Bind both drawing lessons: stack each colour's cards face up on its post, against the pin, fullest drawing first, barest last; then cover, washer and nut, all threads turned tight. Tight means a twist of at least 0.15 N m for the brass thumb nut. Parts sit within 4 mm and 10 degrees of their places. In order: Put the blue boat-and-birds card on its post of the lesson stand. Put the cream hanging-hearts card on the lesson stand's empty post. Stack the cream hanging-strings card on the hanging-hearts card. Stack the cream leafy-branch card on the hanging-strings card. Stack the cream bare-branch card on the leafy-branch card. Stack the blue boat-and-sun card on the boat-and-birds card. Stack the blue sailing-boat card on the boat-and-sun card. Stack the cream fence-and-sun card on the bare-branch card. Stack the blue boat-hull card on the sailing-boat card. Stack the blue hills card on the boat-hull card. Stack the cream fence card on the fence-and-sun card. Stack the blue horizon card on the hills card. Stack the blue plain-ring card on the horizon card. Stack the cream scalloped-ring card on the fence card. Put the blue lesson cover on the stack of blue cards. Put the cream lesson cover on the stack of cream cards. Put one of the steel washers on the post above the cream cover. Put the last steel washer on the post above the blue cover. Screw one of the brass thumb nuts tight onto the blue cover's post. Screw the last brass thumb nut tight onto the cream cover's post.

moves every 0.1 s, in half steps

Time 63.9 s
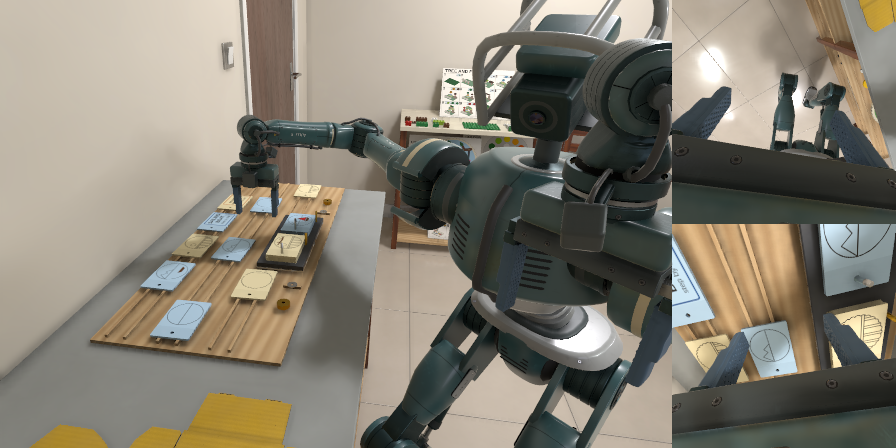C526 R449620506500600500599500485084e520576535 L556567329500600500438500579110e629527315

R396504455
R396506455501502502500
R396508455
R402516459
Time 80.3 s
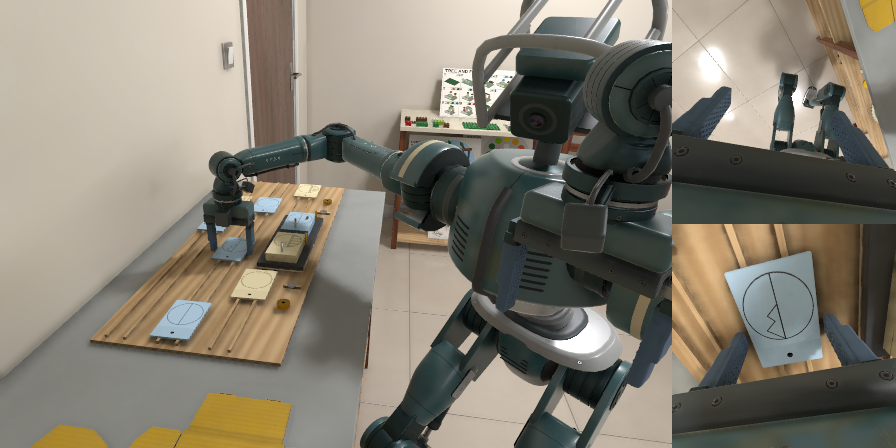C526 R439637487499600500599501484084e503577526 L556567328500600500438500579110e629528316

hold
R500500500500502500460
R500500500500502500460
R500500500500500500460
R500500500500500500460
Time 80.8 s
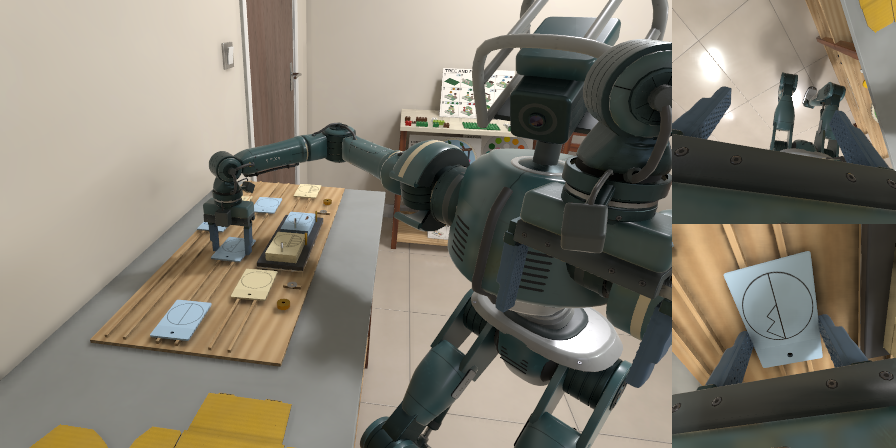C526 R439637487499600500599501483073e503577526 L556567328500600500438500579110e629528316

R500500500500500500490
R500500500500500500490
R498490501500500500490
R500474500
R509456507500498500500
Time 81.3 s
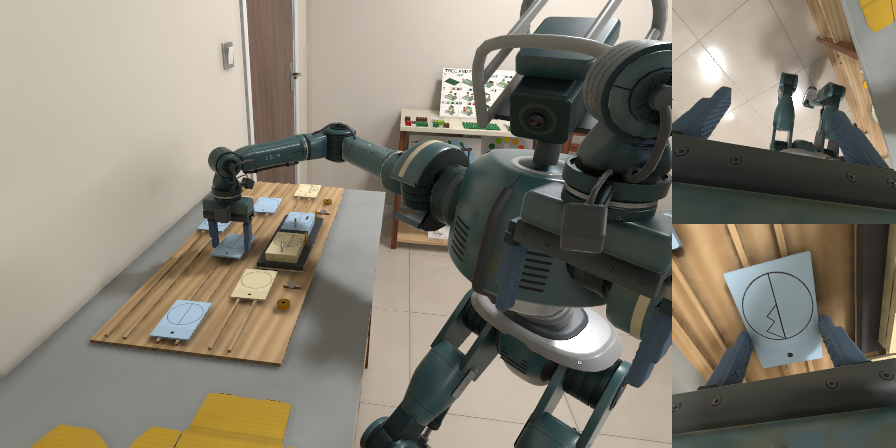C526 R439633487499600500599501484072e503577526 L556567328500600500438500579110e629528316

R525440521e524502519
R544442537500498500500
R561456550499496498500
R573472559499494498500
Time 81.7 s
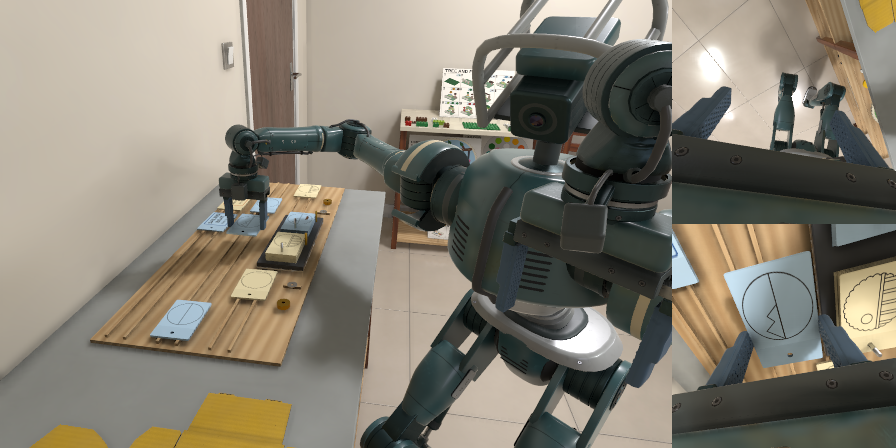C526 R449622496499600500599501486072e512576532 L556567328500600500438500579110e629528316

R576484562
R576492562502496499500e588496530
R576496562502494499500e590504524
R573500559
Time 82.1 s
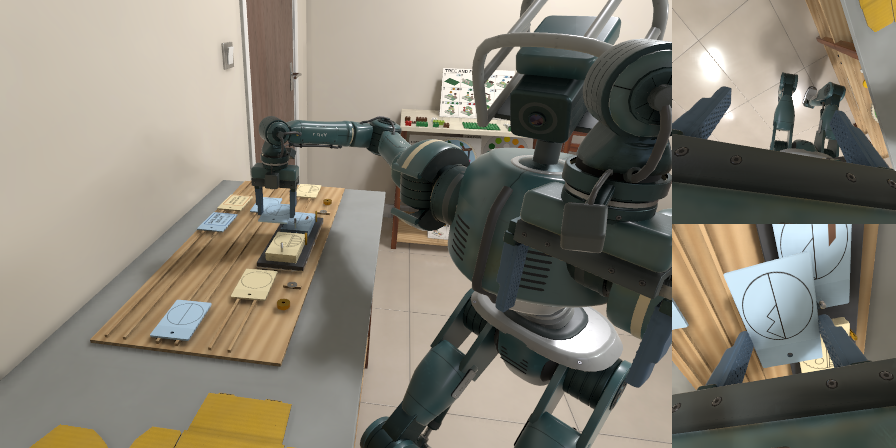C526 R466620509499600500599501490072e532575539 L556566329500600500438500579110e629528316

R567502554499498498500
R554506542499498498500
R533510526
R516510513
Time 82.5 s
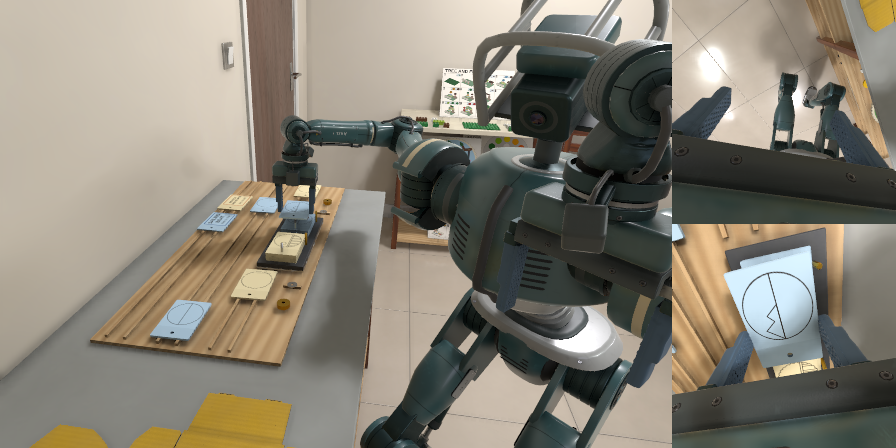C526 R476622517500600500600500491072e546575540 L556567329500600500438500579110e629528315

hold
R503500501
hold
R500500500
hold
R501502502
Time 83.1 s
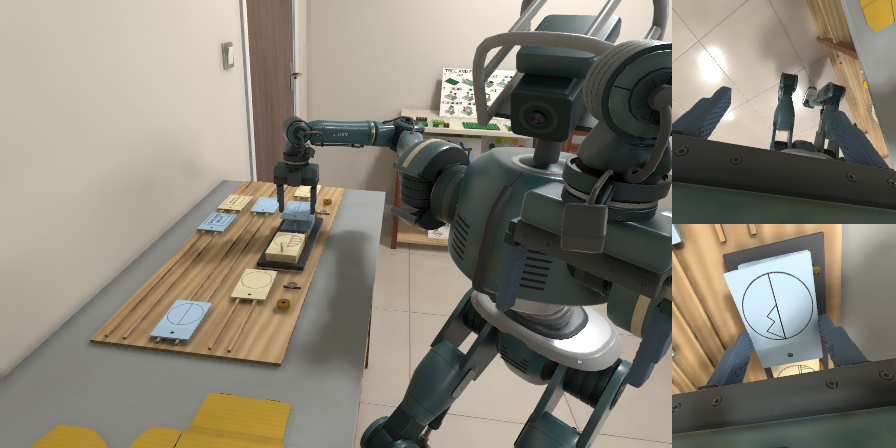C526 R476622518500600500600500491072e547575540 L556567328500600500438500579110e629527315

R501504502
R501508502
R500520500e500510500
R500534500e500512500
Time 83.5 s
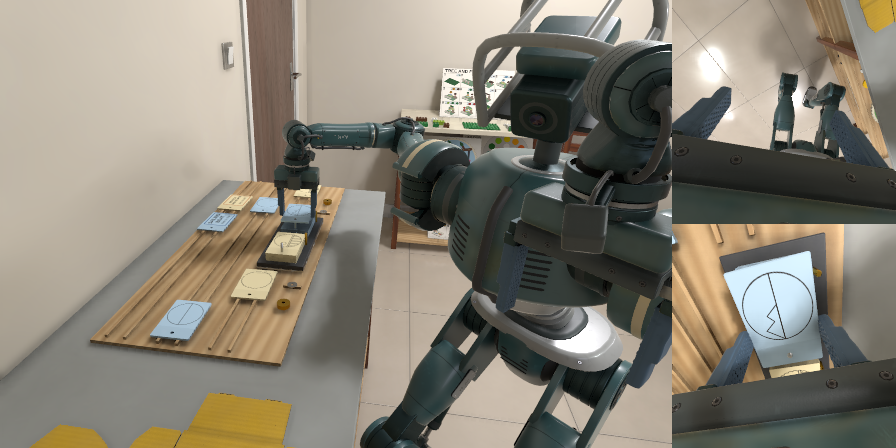C526 R477626518500600500600500491072e548576540 L556567328500600500438500579110e629528316

R500534500500502500500
R502524499500506500500
R502512499500508500500
R502504499
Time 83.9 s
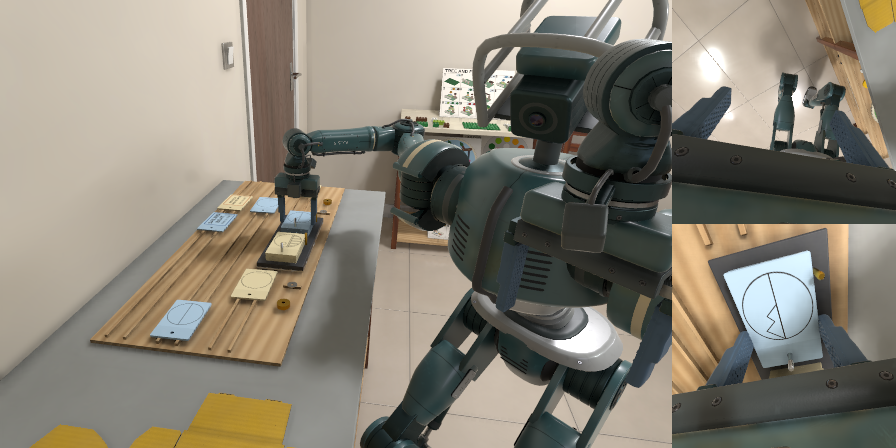C526 R477630518500600500599500487072e548577540 L556567328500600500438500579110e629528316

hold
hold
hold
R500502500500500500511
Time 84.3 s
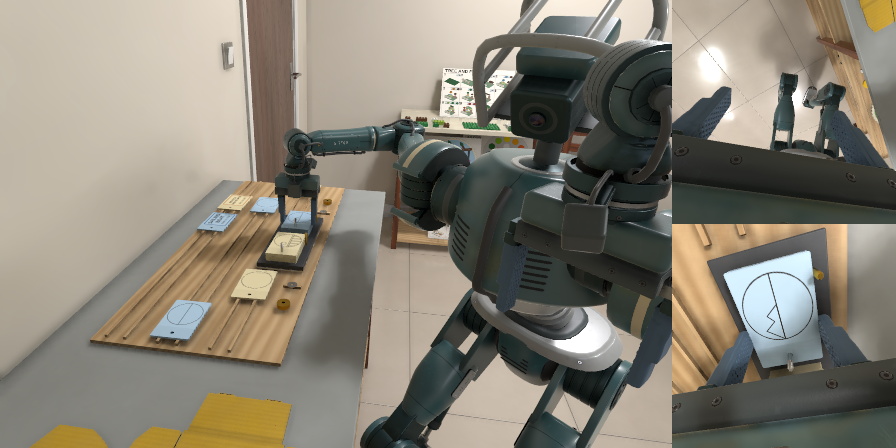C526 R477630518500600500599500487073e548577540 L556567328500600500438500579110e629528316

hold
hold
hold
R501490502
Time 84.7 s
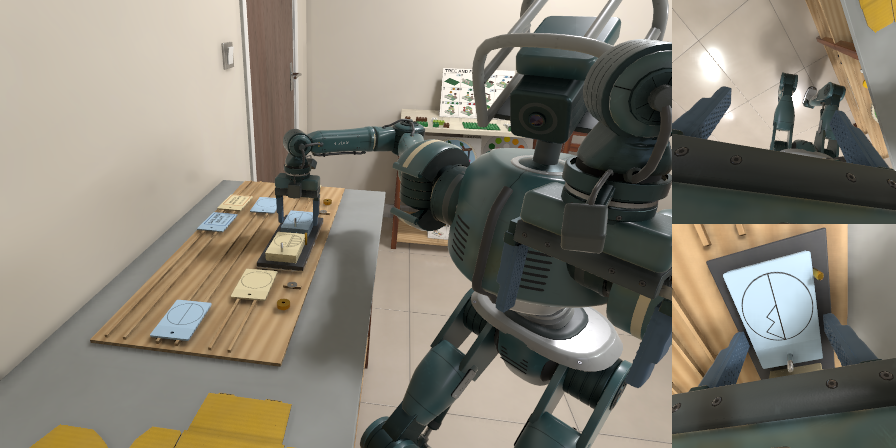C526 R477630518500600500599500487083e548577540 L556567328500600500438500579110e629528316

R500470504
R500460528
R500464564e513500500
R500476594e519500499
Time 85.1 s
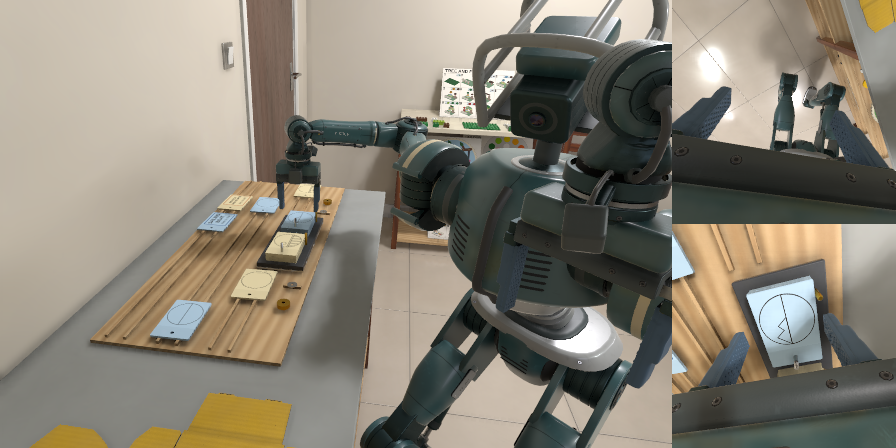C526 R477622527500600500599500487083e550576540 L556567328500600500438500579110e629528316

R499488607e513500500
R498496611e506502500
R499502613
R500504611501498502500
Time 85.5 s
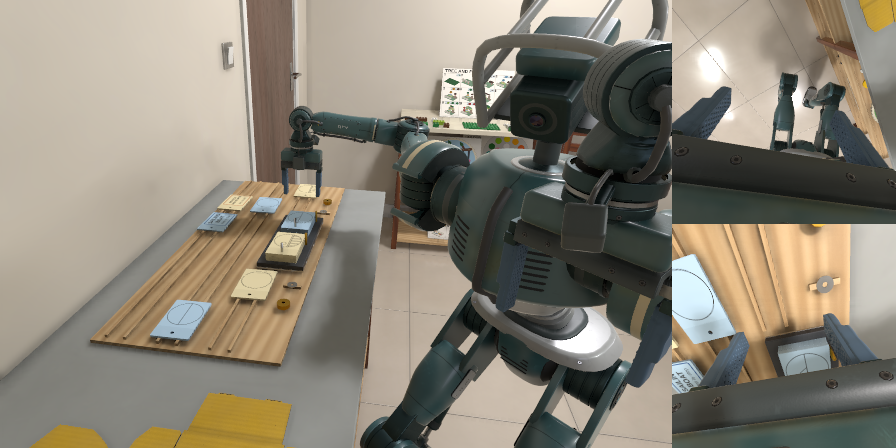C526 R477622551500600499599500487083e551576540 L556567329500600500438500579110e629528316

R500504611
R498506611
R496510612
R497514608e444506499
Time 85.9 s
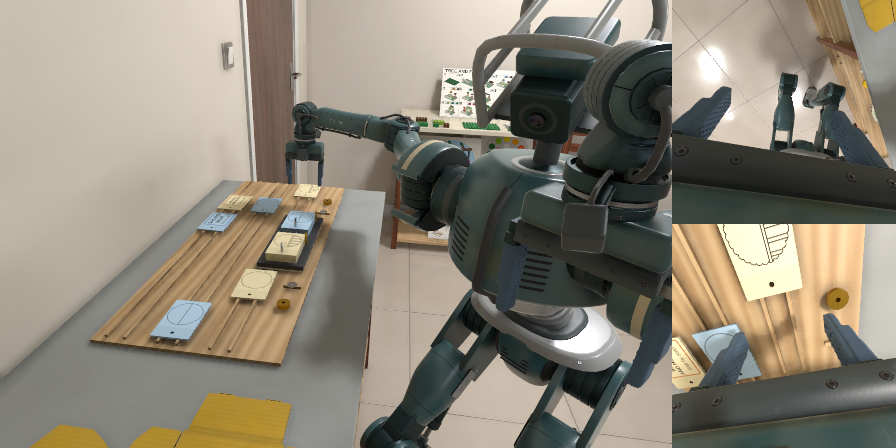C526 R477623575500600499599500487083e545575540 L556567328500600500438500579110e629528316

R499520603
R499526579
R499530549
R496524523
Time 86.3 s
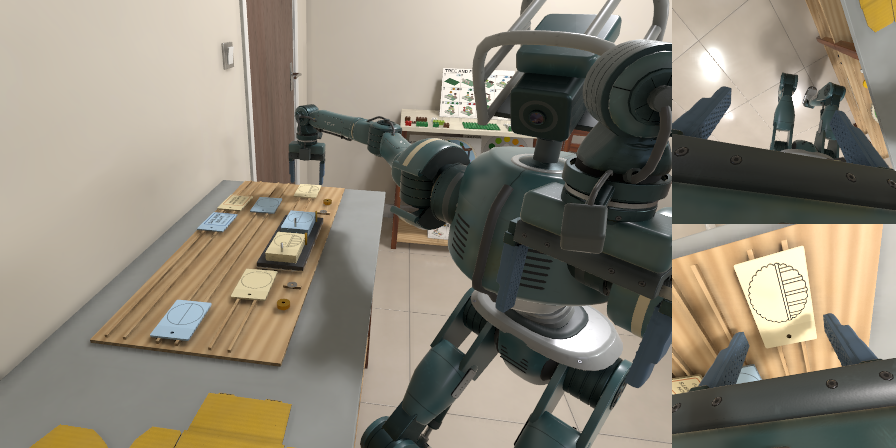C526 R478628589500600499599500487083e533576539 L556567328500600500438500579110e629527315

hold
hold
R500500500
hold
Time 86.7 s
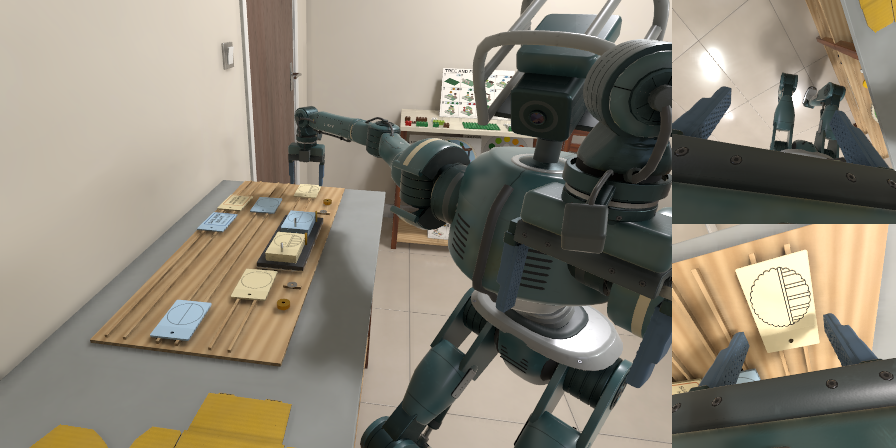C526 R477629590500600499599500487083e532577539 L556567328500600500438500579110e629527315

R500510500502498499500
R502526499
R504534499500498500500
R503532501
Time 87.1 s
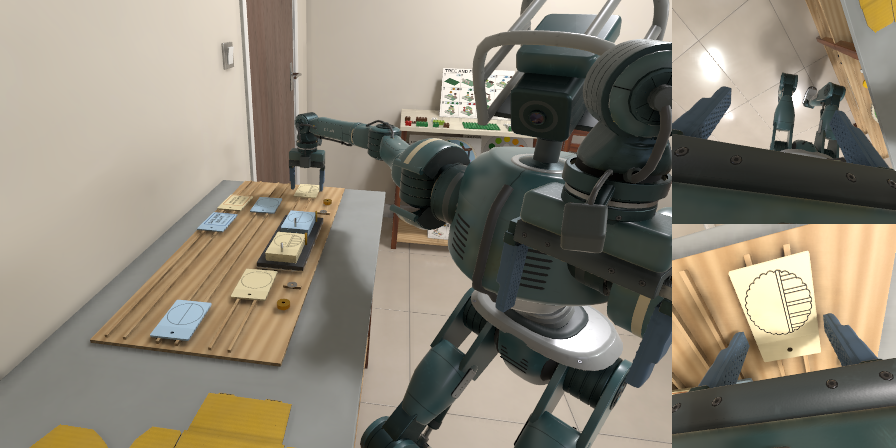C526 R478635590500600500599500489083e533579539 L556567329500600500438500579110e629527315

R500522500
hold
hold
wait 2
R500500500500500500460
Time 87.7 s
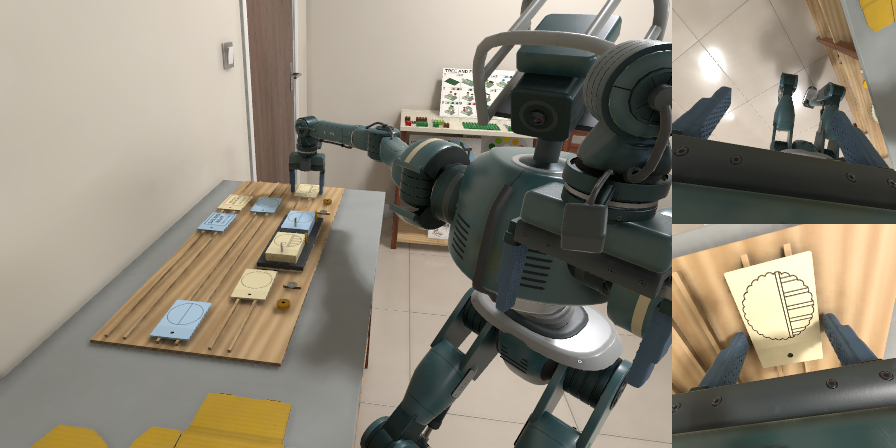C526 R478637590500600500599500489083e533580539 L556567328500600500438500579110e629527315

R500500500500500500460
R500500500500500500460
R500500500500500500460
R500496500500500500490
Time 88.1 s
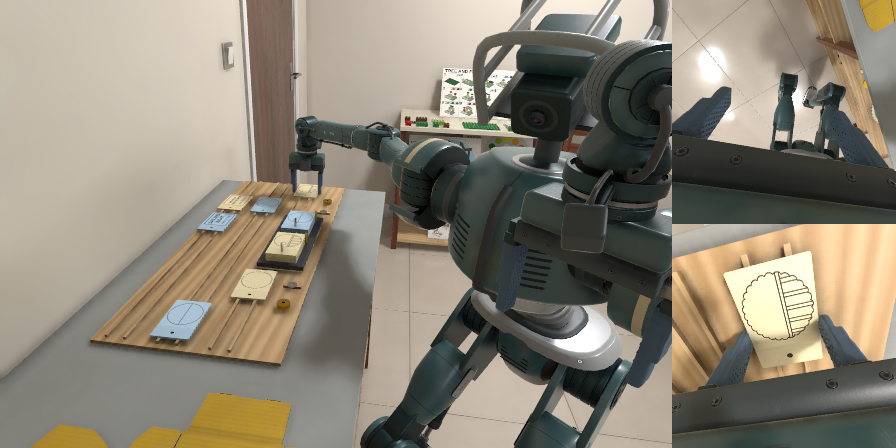C526 R478637590500600500599500489073e533580539 L556567328500600500438500579110e629527315

R500480500500500500490
R502460493500500500490
R500446464e532486505
R499444432e550484507
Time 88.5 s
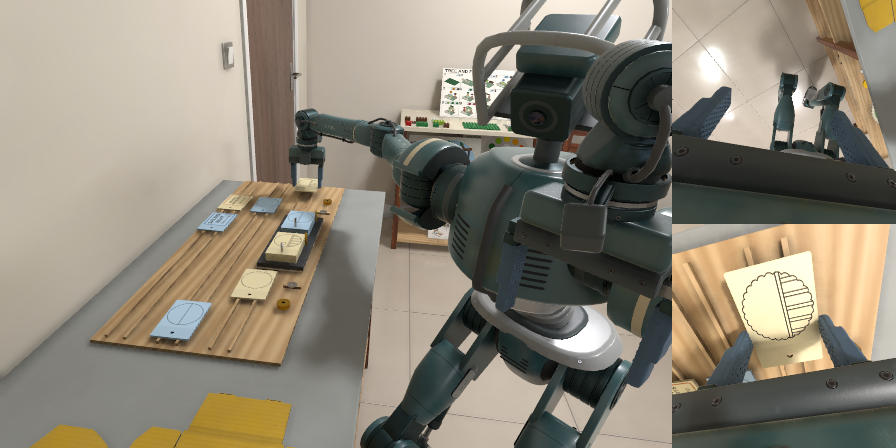C526 R478629587500600500599500489073e536577539 L556567329500600500438500579110e629528315

R496454408e555486505
R497468394e550490503
R495480389e537494501
R495484387497498499500e530502500
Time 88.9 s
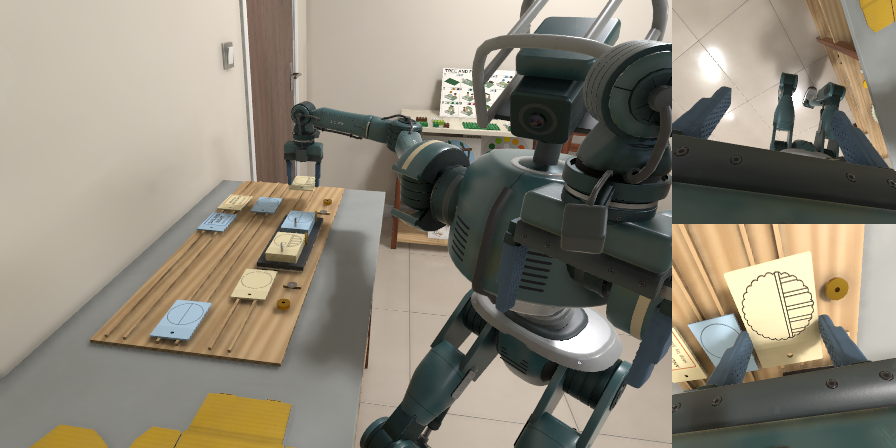C526 R477621565500600501599501489073e547575540 L556567328500600500438500579110e629528316

R495488387
R495490387
R497494386
R495496387e494500500
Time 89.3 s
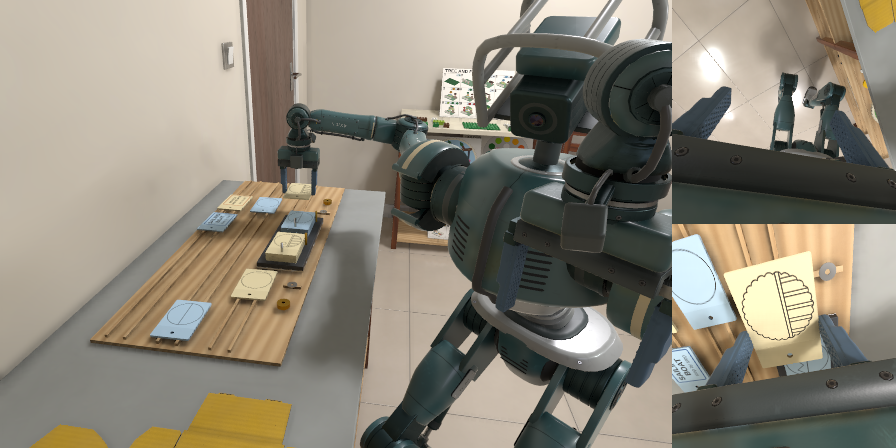C526 R475619541500600501599500490073e550574540 L556567328500600500438500579110e629528316

R495498387e481508501
R494498385497498499500
R494498385
R495500387
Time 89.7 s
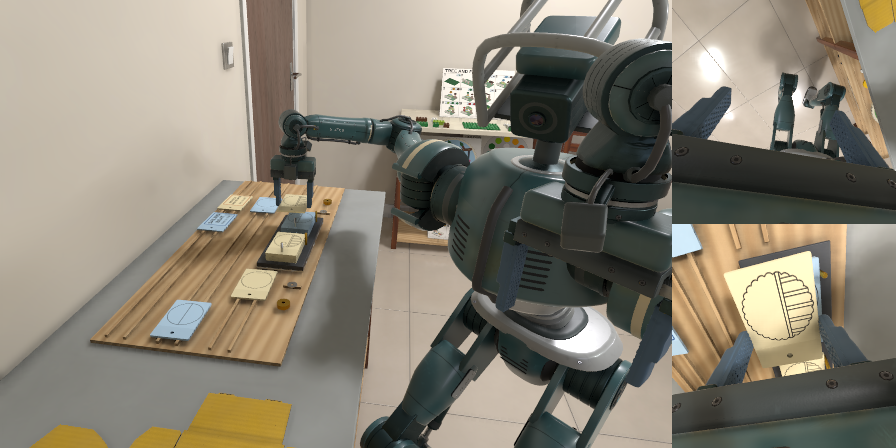C526 R474619517500600500600500491073e544575540 L556567329500600500438500579110e629528316

R495502387e445502495
R495504389e437502491
R494506396500498500500e432504489
R496510408
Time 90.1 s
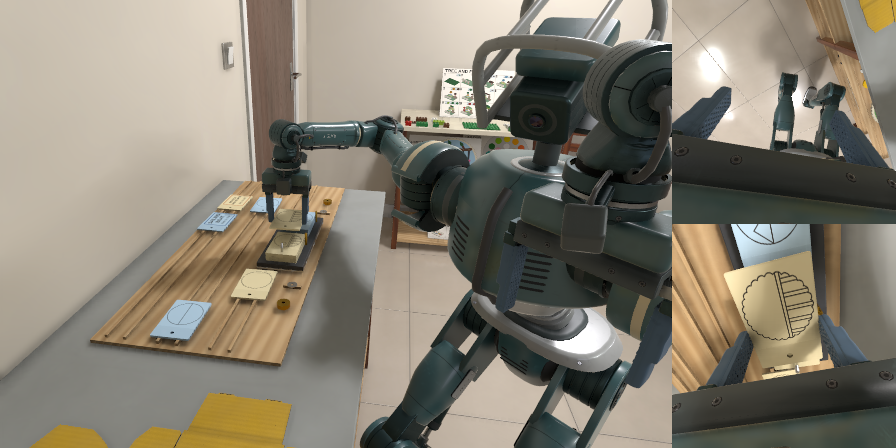C526 R472620493500600500600500491073e531575538 L556567328500600500438500579110e629528316

R497516435
R499520462
R498514484
hold
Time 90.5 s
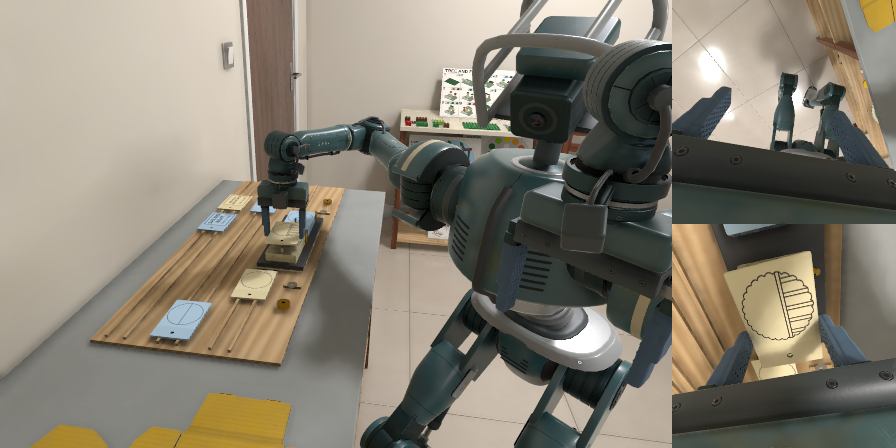C526 R472623483500600500600500491073e524575537 L556567328500600500438500579110e629528316

R500500500
hold
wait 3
R501504502
R501512502
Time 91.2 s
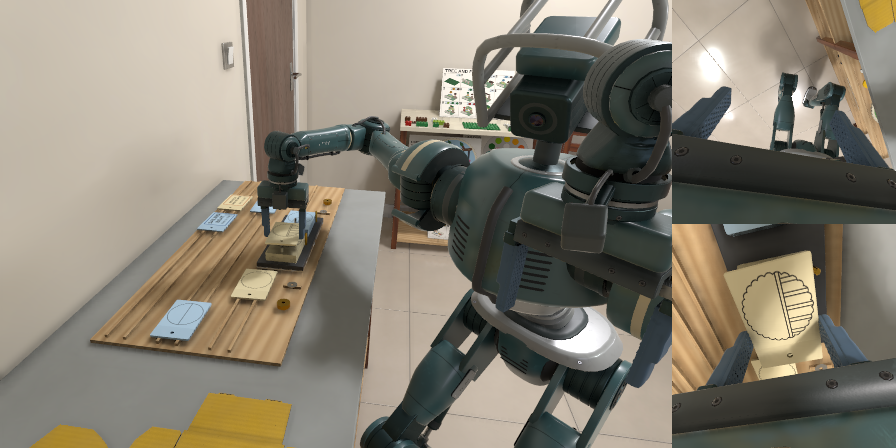C526 R472623483500600500600500491073e524575537 L556567328500600500438500579110e629528316

R500524500
R500530500500502500500
R500526500500506500500
R502514499500508500500
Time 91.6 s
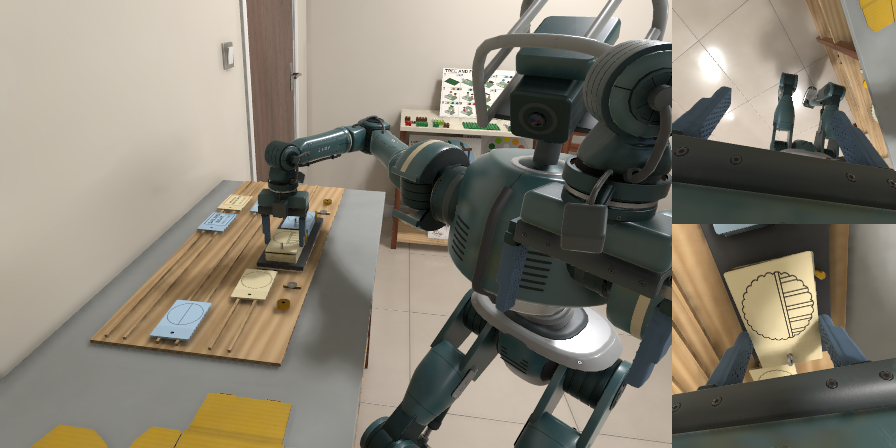C526 R472629483500600500599500490073e525574537 L556567329500600500438500579110e629528316

R502506499500506500500
hold
hold
hold
R500502500500500500511
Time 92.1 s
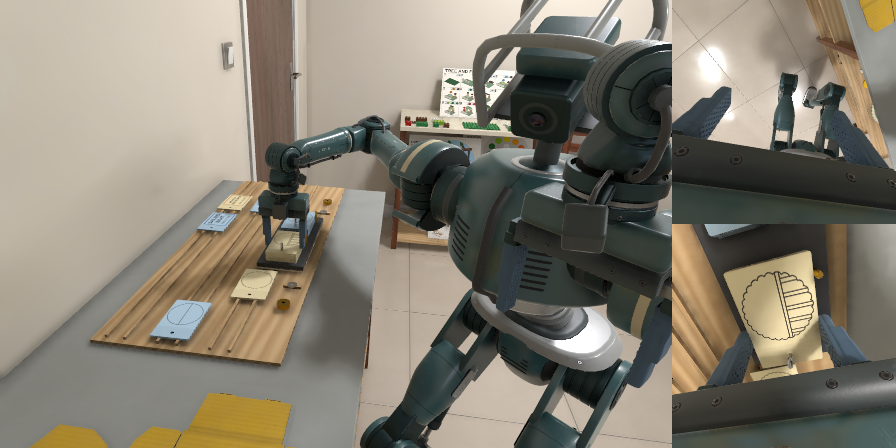C526 R472629483500600500599500487073e525574537 L556567328500600500438500579110e629528316

hold
hold
hold
R500490500
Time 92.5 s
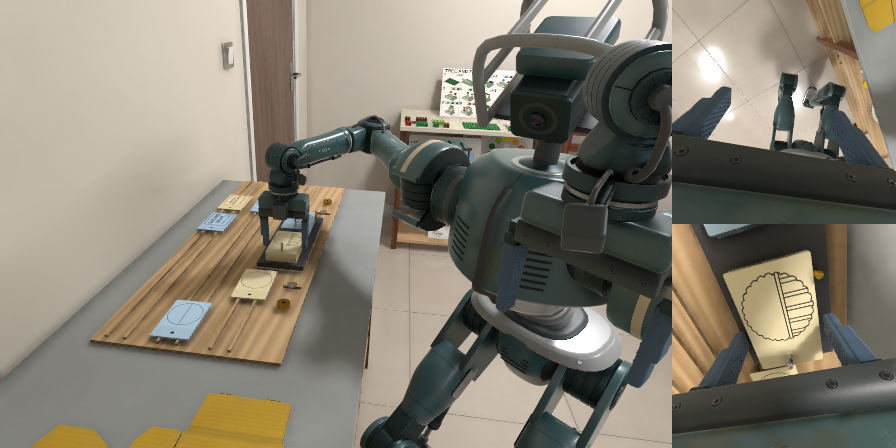C526 R472629483500600500599500487084e525574537 L556567328500600500438500579110e629528316

R497472497
R485466478
R467476446
R451488424
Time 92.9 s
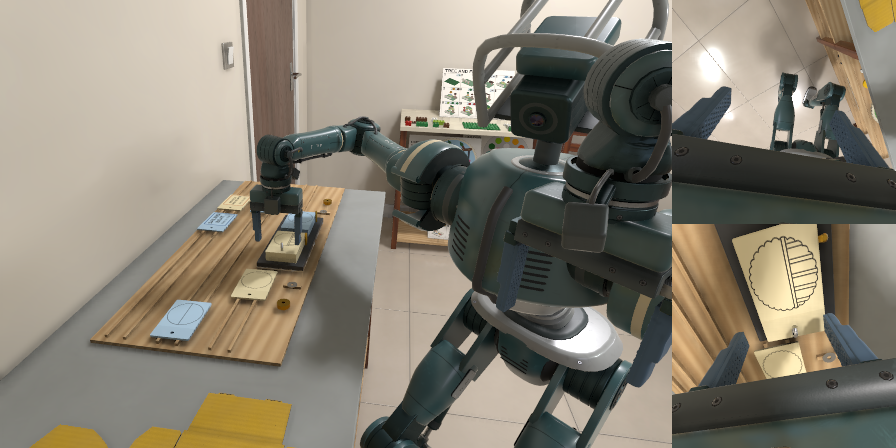C526 R467624476500600500599500487084e518574534 L556567329500600500438500579110e629528316

R446494416
R446496411
R446498411
R444500412500498500500
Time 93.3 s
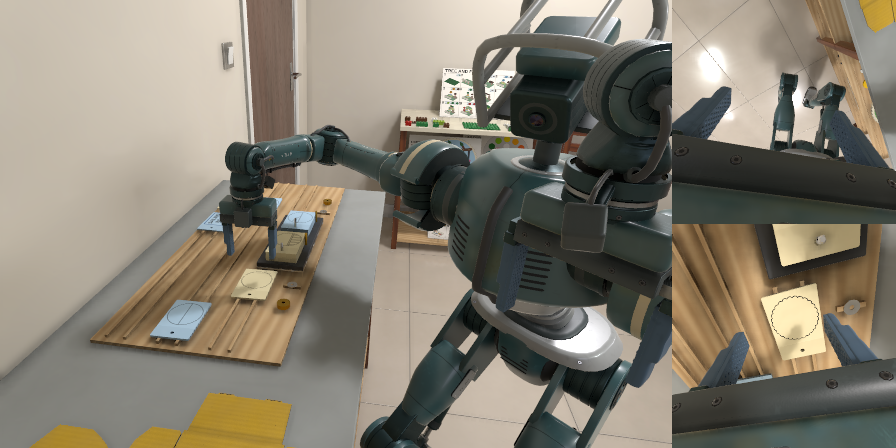C526 R455623457500600500599500487084e497578522 L556567328500600500438500579110e629528316

R444502412
R443502410e430512419
R444502412e439506416
R444504412499498503500e446502411
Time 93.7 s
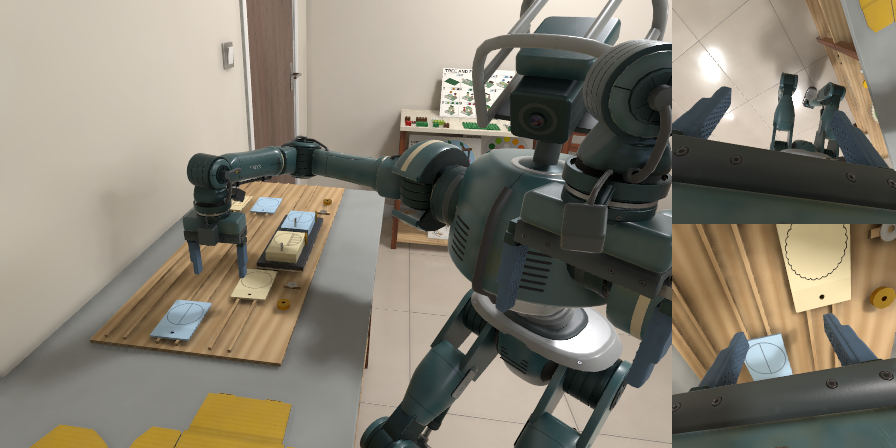C526 R443624438501600500599499488084e481581504 L556567329500600500438500579110e629528316

R444508412
R446510417
R450514422
R460520438
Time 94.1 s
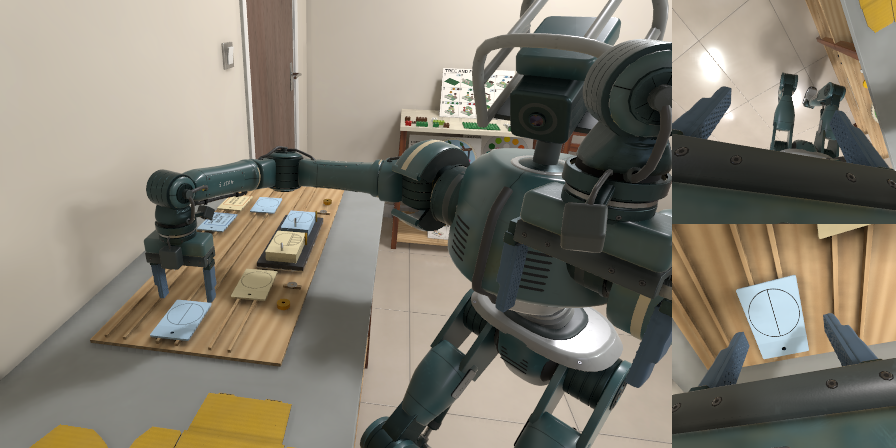C526 R432627420501600500599499489084e473582484 L556567328500600500438500579110e629528316

R476526464
R486522486
R494510496
hold
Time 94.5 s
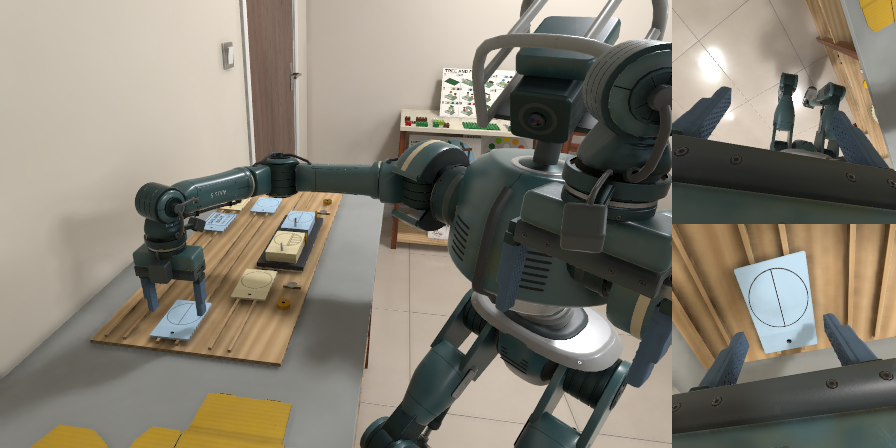C526 R430630417500600500599500489084e471583478 L556567329500600500438500579110e629528316

hold
hold
hold
R498518501
R498534501
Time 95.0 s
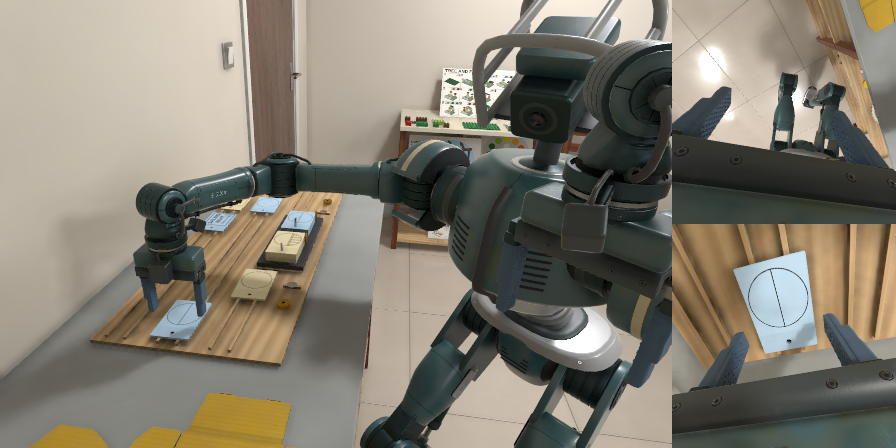C526 R430631417500600500599500489084e471584479 L556567328500600500438500579110e629528316

R498538501
R500528500
R500516500
hold
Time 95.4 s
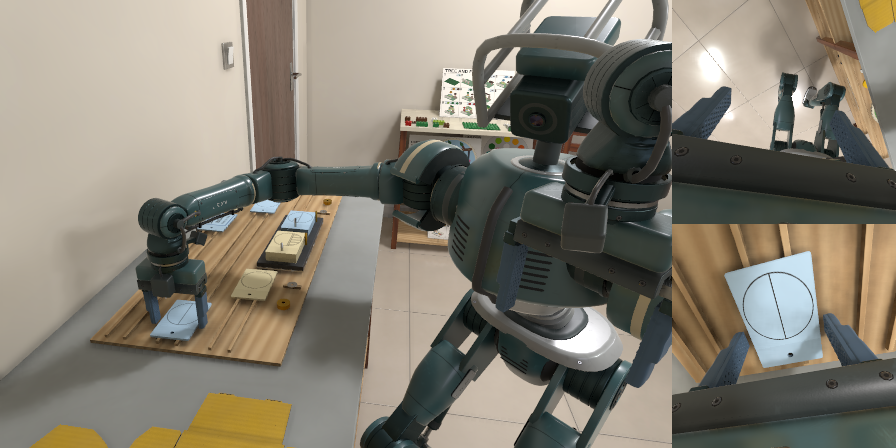C526 R429638417500600500599500489084e472586479 L556567328500600500438500579110e629528316

hold
hold
R500500500500500500460
R500500500500500500460
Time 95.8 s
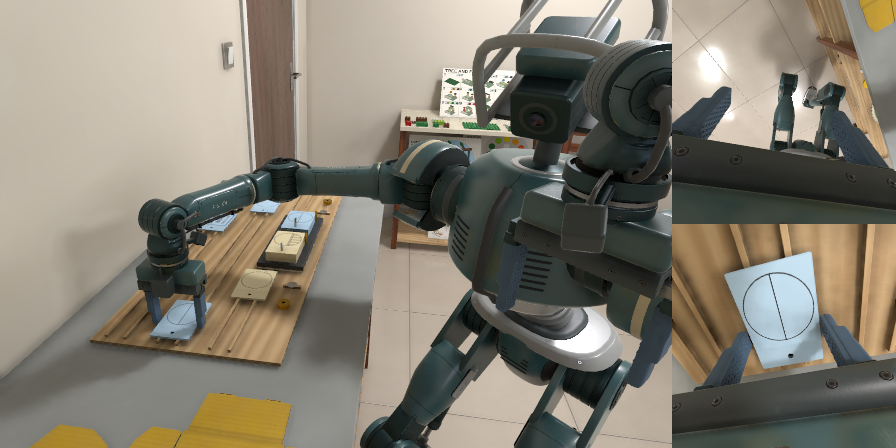C526 R429638417500600500599500489074e472586479 L556567328500600500438500579110e629528316

R500500500500500500460
R500500500500500500490
R500490500500500500490
R500472500500500500490
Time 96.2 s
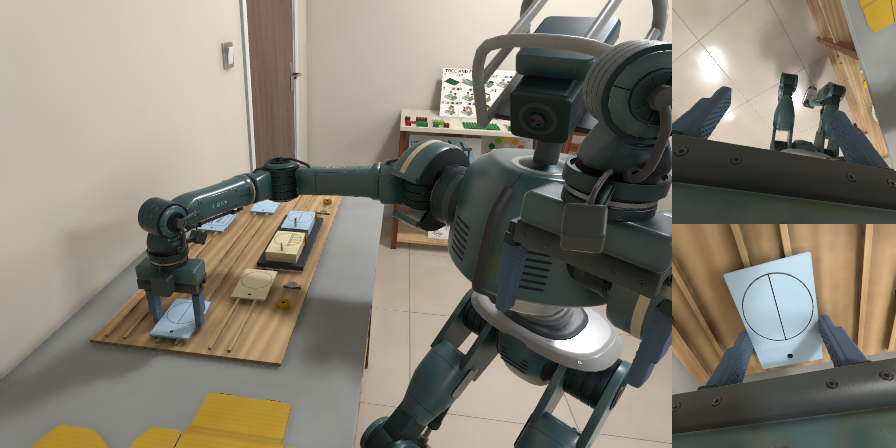C526 R429636417500600500599500489073e471586479 L556567329500600500438500579110e629528316

R508454516
R520444542
R531446567
R539462584
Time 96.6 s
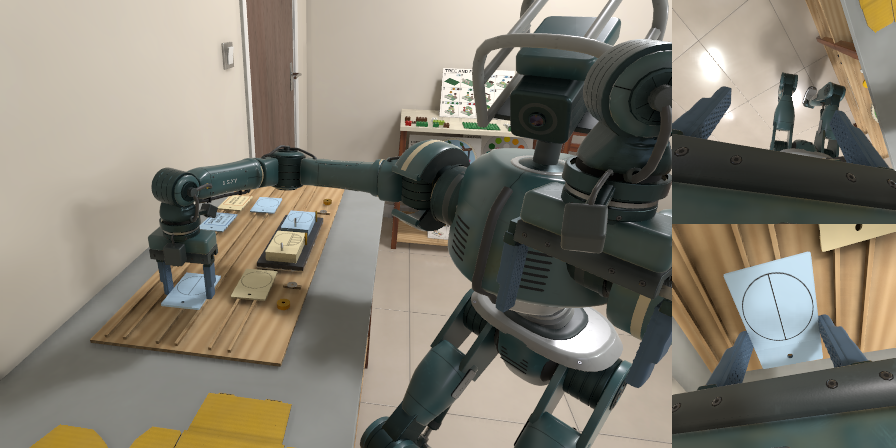C526 R434625427499600500599501489073e474582487 L556567328500600500438500579110e629528316

R543474593
R543482595501498497500
R544486597
R544490597
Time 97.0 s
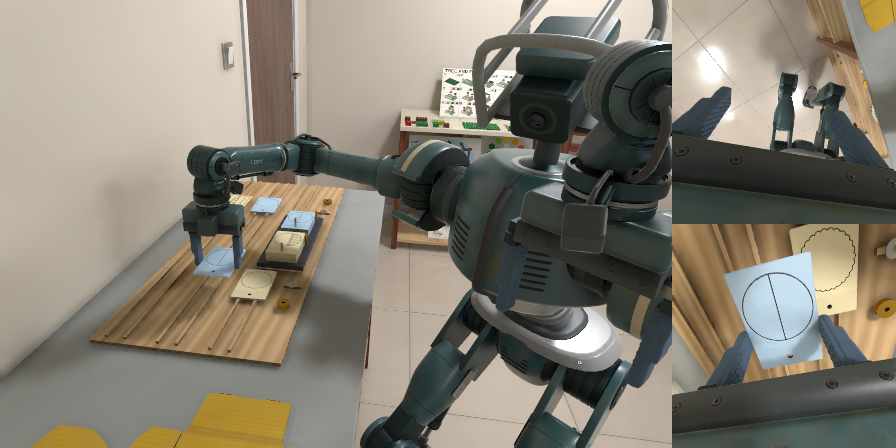C526 R444621448500600500599500489073e483580506 L556567328500600500438500579110e629528316

R544494597
R544496597
R544496597
R544496597500498500500
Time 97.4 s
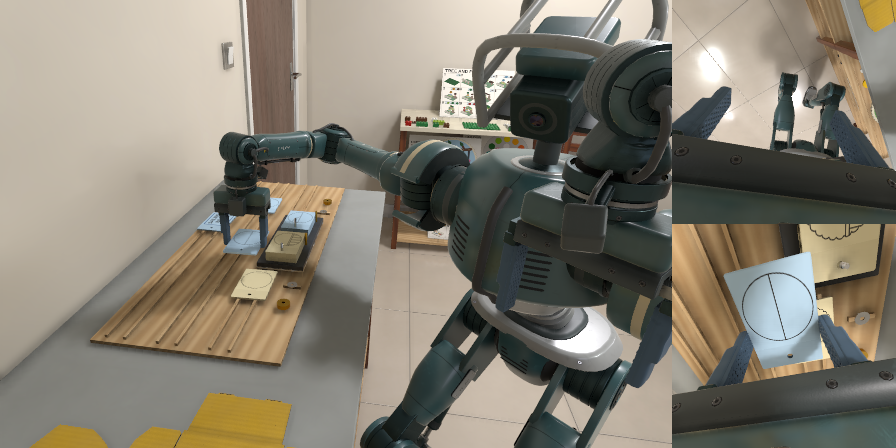C526 R453620468500600500599500490073e499577523 L556567329500600500438500579110e629528316

R543498595e585492558
R543500595e589496550
R543500595e593496545
R544500597e592492535
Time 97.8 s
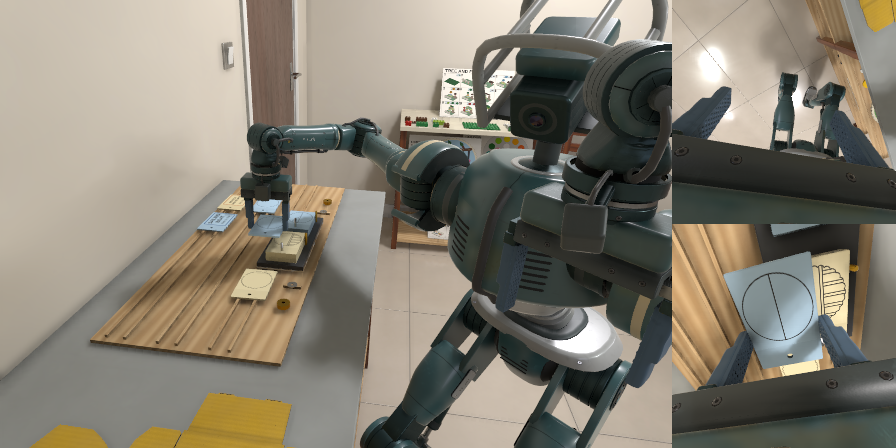C526 R462620486499600500600501490073e519576535 L556567328500600500438500579110e629528316

R544502597e591498528
R543502595
R540504592500498500500
R538506586
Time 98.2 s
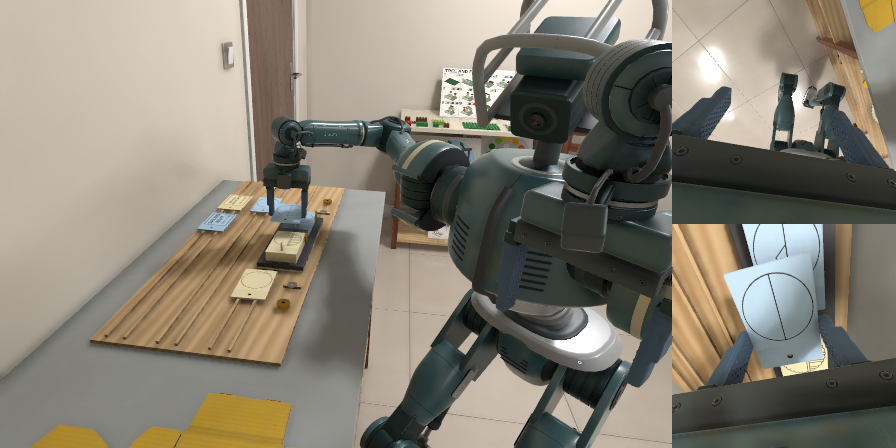C526 R472620509500600500600500491073e538575540 L556567329500600500438500579110e629528316

R532508569
R520514544e537504501
R508514523e515510501
hold
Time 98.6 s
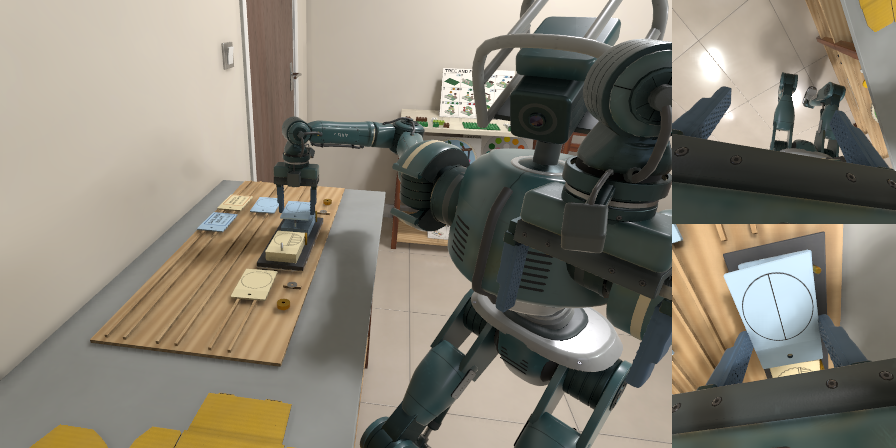C526 R476623518500600500600500491073e547576540 L556566329500600500438500579110e629528316

hold
hold
hold
R502500499
hold
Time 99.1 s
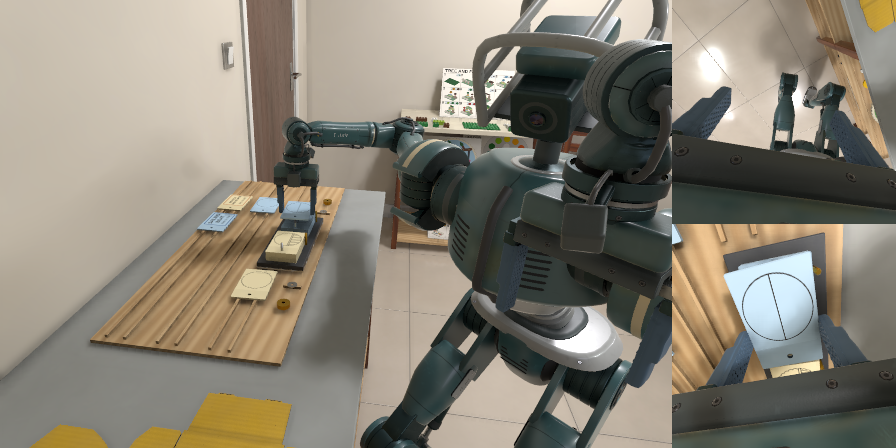C526 R476623518500600500600500491073e548576540 L556567329500600500438500579110e629528316

R501506502
R500512500
R500524500
R500530500
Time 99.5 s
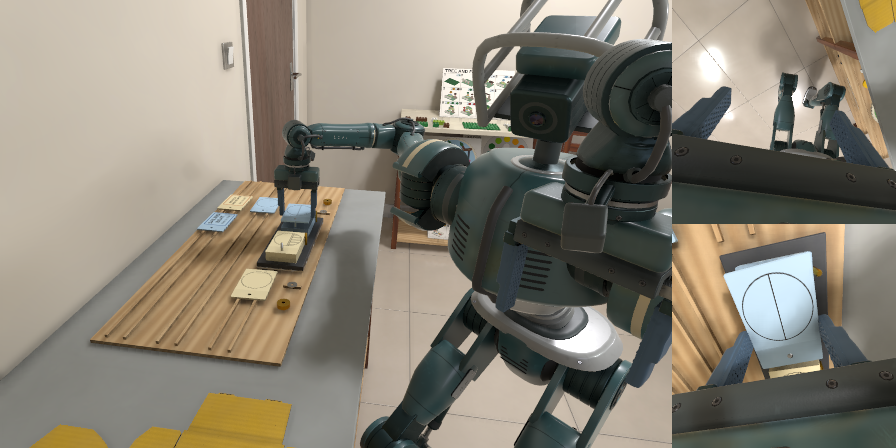C526 R477625518500600500600500491073e548576540 L556567329500600500438500579110e629528316

R500524500500506500500
R502514499500510500500
hold
hold
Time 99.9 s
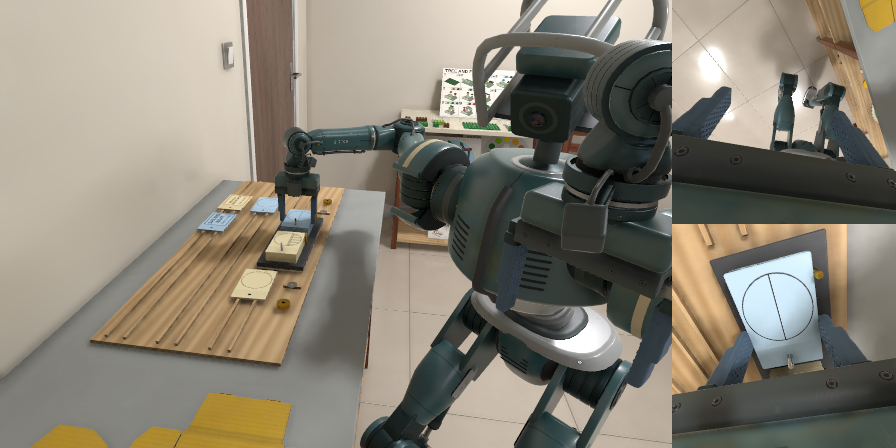C526 R477629518500600500599500487072e548576540 L556567328500600500438500579110e629528316

hold
R500500500500500500511
hold
hold
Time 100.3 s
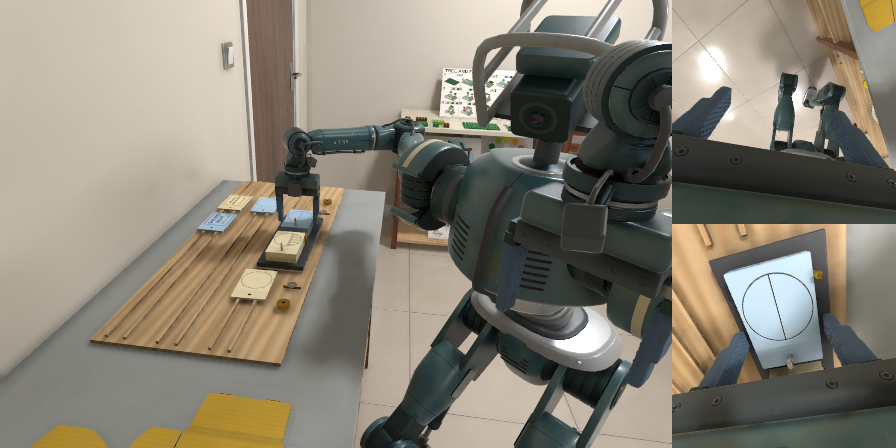C526 R477629518500600500599500487084e548576540 L556567329500600500438500579110e629528316

hold
R500498500
R499484498
R495470491
R475470467500496500500
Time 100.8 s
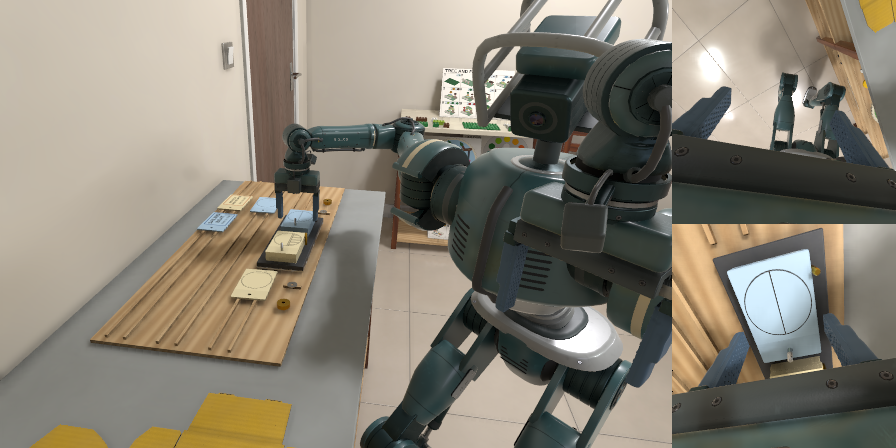C526 R476626517500600500599500487084e548576540 L556567329500600500438500579110e629528316

R453480443500492500500e433502497
R443490425500488500500e414504491
R439494420500488500500e405506484
R440498418500486500500
